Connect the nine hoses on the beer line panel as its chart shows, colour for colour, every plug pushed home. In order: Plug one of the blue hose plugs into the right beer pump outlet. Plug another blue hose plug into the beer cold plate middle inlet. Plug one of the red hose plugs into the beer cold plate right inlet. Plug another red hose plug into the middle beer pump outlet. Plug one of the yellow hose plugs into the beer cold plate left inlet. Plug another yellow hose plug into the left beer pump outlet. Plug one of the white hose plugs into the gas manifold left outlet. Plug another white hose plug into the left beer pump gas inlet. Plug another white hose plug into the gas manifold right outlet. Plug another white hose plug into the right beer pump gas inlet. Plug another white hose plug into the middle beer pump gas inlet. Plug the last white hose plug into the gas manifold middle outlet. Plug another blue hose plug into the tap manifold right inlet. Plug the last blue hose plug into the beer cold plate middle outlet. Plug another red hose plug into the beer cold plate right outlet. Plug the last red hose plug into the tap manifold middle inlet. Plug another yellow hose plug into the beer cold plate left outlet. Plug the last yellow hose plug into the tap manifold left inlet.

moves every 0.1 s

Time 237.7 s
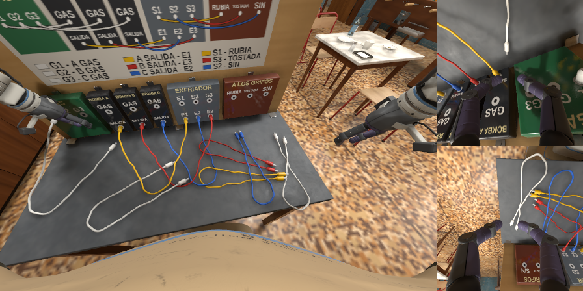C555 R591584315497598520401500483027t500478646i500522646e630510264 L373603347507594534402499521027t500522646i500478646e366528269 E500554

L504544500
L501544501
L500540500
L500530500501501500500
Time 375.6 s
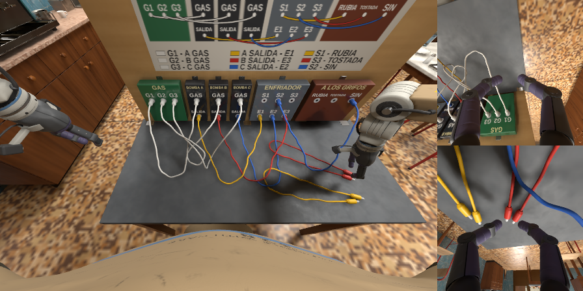C555 R628629315532594490530500595028t500477646i500522647e624532283 L409583313504598521401500517027t500522646i500478646e368510262 E500554

R496506499500505499500
R492514499500510499500
R493521499500509500500
R497523499501506500500
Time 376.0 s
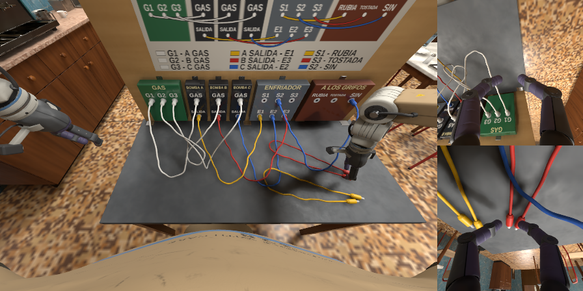C555 R626634314532594486540500592028t500477646i500522647e621536287 L409583313504598521401500517027t500522646i500478646e368510262 E500554

R500517498501503500500
R500508498
R502503498
R504500497
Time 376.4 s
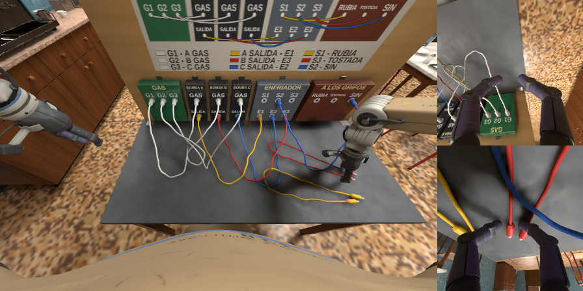C555 R626640314532594486542499591027t500477646i500521647e620539288 L409583313504598521401500517027t500522646i500478646e368510262 E500554

R506500496
R507500496t500501501
R507500496
R505500497
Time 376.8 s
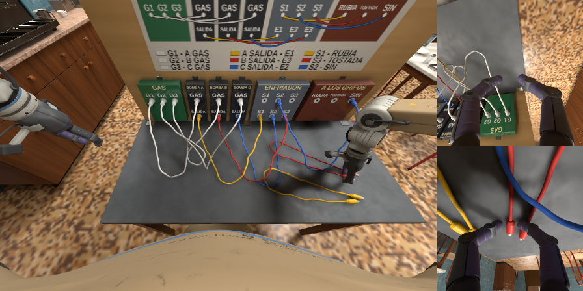C555 R628640313532594486542499591026t500479646i500521647e622539286 L409583313504598521401500517027t500522646i500478646e368510262 E500554

R503500497
Rt500499500
R502500498
Rt500498500
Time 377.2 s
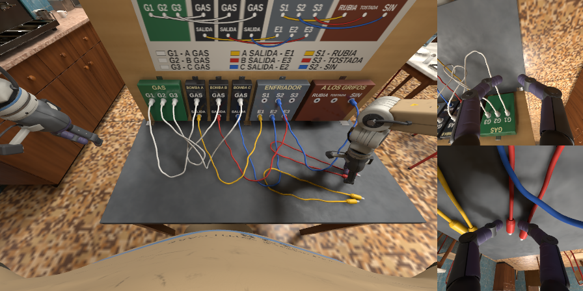C555 R628640313531594486542500591026t500479646i500521647e622539286 L409583313504598521401500517027t500522646i500478646e368510262 E500554

hold
Ri500501500
Rt500504501i500495500
R502500498t500504500
R503501498t500505500
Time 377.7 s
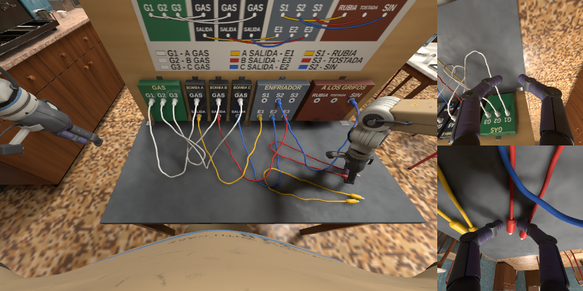C555 R629639313532594486542500591021t500481646i500518647e622539286 L409583313504598521401500517027t500522646i500478646e368510262 E500554

R503502499t500505500i500495500
Rt500505500i500495500
R502502500t500505500i500495500
Rt500501500i500499500
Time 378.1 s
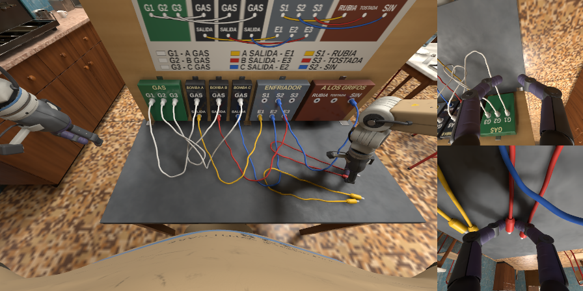C555 R629639313531594485542500591014t500484646i500515647e622539286 L409583313504598521401500517027t500522646i500478646e368510262 E500554

Rt500512495i500483493
Rt500523488i500469482
Rt500530483i500460473
hold
